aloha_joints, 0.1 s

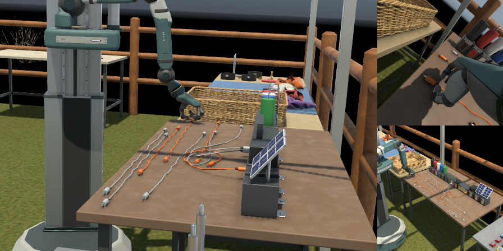R joints -85 73 101 -32 12, 89 527 12, -13 4 -99, 27 96 0, 11, tips 17 28 106, 17 66 108, 7 43 74. Torso joints 840. Base. Camera 2459 207 498, -97 13 -21, 12 99 4
[-1.475, 1.276, 1.767, -0.560, 0.218, 0.11, 0.017, 0.028, 0.106, 0.017, 0.066, 0.108, 0.007, 0.043, 0.074, 0.840, 0.000, 0.000, 0.000]

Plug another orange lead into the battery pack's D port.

[-1.487, 1.300, 1.743, -0.556, 0.232, 0.11, 0.017, 0.029, 0.106, 0.017, 0.066, 0.107, 0.007, 0.044, 0.073, 0.840, 0.000, 0.000, 0.000]
